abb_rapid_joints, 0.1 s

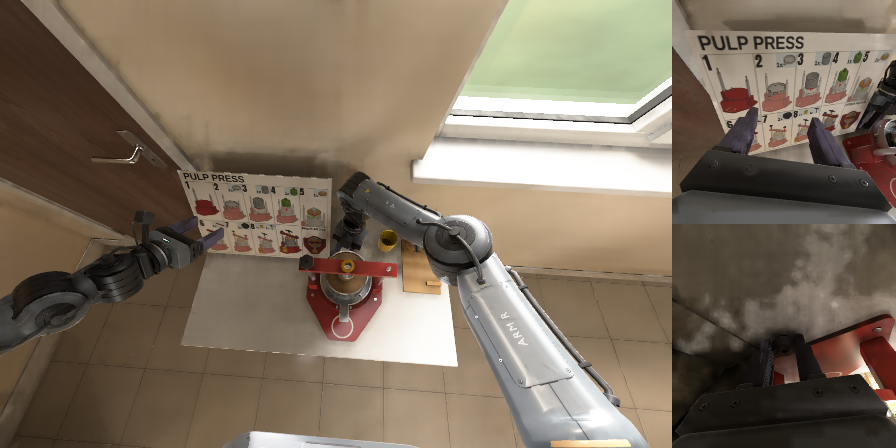R joints 72 -5 -117 41 -69 33 -19, 453 -4 20, -44 17 -88, -37 -93 0, 32. L joints 73 100 -105 134 -9 -19 -99, 434 350 238, 74 -27 -61, -34 -94 0, 70. Torso joints 530. Base. Head 4 66. Camera 219 4 800, 41 3 -91, 7 -100 0
T_ROB_R: MoveAbsJ [72.5,-5.1,-117.1,40.8,-69.1,33.3,-19.4], vmax, fine, tool0;
T_ROB_R: g_MoveTo 31.7;
T_ROB_L: MoveAbsJ [73.4,99.5,-104.5,133.9,-9.3,-19.1,-99.4], vmax, fine, tool0;
T_ROB_L: g_MoveTo 69.9;
Set_torso [529.8];
Set_base [0.0,0.0,0.0];
Set_head [4.0,66.0];

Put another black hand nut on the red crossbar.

T_ROB_R: MoveAbsJ [73.2,-5.1,-117.3,40.5,-69.7,34.1,-19.8], vmax, fine, tool0;
T_ROB_R: g_MoveTo 0.0;
T_ROB_L: MoveAbsJ [73.4,99.4,-104.5,133.8,-9.3,-19.1,-99.4], vmax, fine, tool0;
Set_base [-0.1,0.0,0.0];
